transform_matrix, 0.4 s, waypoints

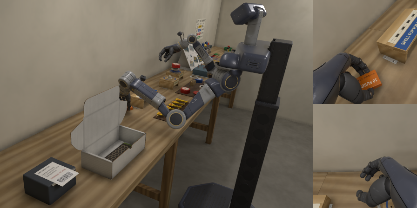R 591 -223 1084, 18 59 -79, 95 -30 0, 30, tips 15 25 124, 24 69 125, 6 70 125, -10 40 66, -22 39 60. L 581 261 904, -13 -23 -97, -87 49 0, 36, tips 15 -20 124, 24 -71 126, 7 -71 125, -10 -40 61, -21 -39 55. Base. Camera -112 1450 1495, 37 -85 -38, -90 -43 9
right matrix: 0.233 0.955 0.183 0.591 0.753 -0.297 0.587 -0.223 0.615 0.001 -0.788 1.084; gripper: 0.030; thumb: 0.015 0.025 0.124; index: 0.024 0.069 0.125; middle: 0.006 0.070 0.125; ring: -0.010 0.040 0.066; little: -0.022 0.039 0.060
left matrix: -0.473 -0.872 -0.125 0.581 -0.842 0.489 -0.228 0.261 0.260 -0.002 -0.966 0.904; gripper: 0.036; thumb: 0.015 -0.020 0.124; index: 0.024 -0.071 0.126; middle: 0.007 -0.071 0.125; ring: -0.010 -0.040 0.061; little: -0.021 -0.039 0.055
base: 0.000 0.000 0.000

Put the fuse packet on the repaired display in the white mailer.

right matrix: 0.233 0.955 0.184 0.591 0.753 -0.297 0.587 -0.223 0.615 0.001 -0.788 1.084; thumb: 0.015 0.024 0.124; ring: -0.011 0.040 0.066; little: -0.021 0.039 0.060
left matrix: -0.477 -0.872 -0.107 0.528 -0.844 0.489 -0.220 0.293 0.244 -0.014 -0.970 0.951; gripper: 0.021; thumb: 0.016 -0.029 0.122; index: 0.024 -0.065 0.125; middle: 0.006 -0.067 0.124; ring: -0.010 -0.040 0.058; little: -0.021 -0.040 0.053
base: 0.000 0.000 -0.001
